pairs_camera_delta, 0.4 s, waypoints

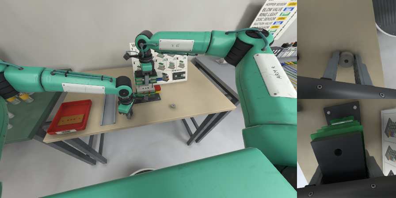R -16 -110 588, 0 68 73, -19 -72 67, 56. L -107 90 575, 0 68 73, -27 70 -66, 28. Base. Camera 498, 0 -68 -73

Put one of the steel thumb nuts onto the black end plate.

R: position x=+0 y=+26 z=+28 rotation rx=+0.0 ry=+0.1 rz=-0.1 grip=-10 | L: position x=+0 y=+0 z=+0 rotation rx=+0.1 ry=+0.0 rz=+0.0 grip=-27 | base forward=+0 left=+0 turn_left=+0.0
